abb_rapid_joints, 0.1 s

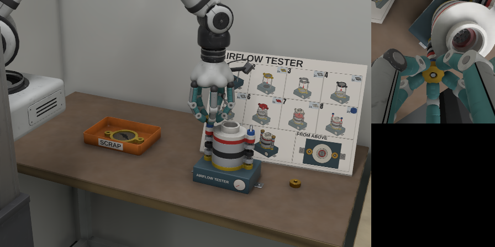R joints 49 29 110 0 42 141, 389 -379 167, 0 0 -100, -98 18 0, 22, tips 0 -19 146, 19 -6 146, 11 15 146, -11 15 146, -18 -6 146. Torso joints 736. Camera -783 -767 690, 85 33 -40, 37 -93 2
MoveAbsJ [49.1,28.6,109.6,0.0,41.8,141.2], vmax, fine, tool0;
g_MoveTo 21.9;
Set_thumb [0.0,-19.4,145.8];
Set_index [18.7,-6.4,145.9];
Set_middle [11.4,15.2,146.2];
Set_ring [-11.1,14.9,145.9];
Set_little [-18.1,-6.2,146.0];
Set_torso [735.8];

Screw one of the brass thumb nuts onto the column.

MoveAbsJ [49.1,28.8,109.4,-0.1,41.9,161.5], vmax, fine, tool0;
g_MoveTo 21.6;
Set_thumb [0.0,-20.3,145.8];
Set_middle [10.9,15.8,146.2];
Set_ring [-12.1,14.9,145.9];
Set_little [-18.7,-6.1,146.5];
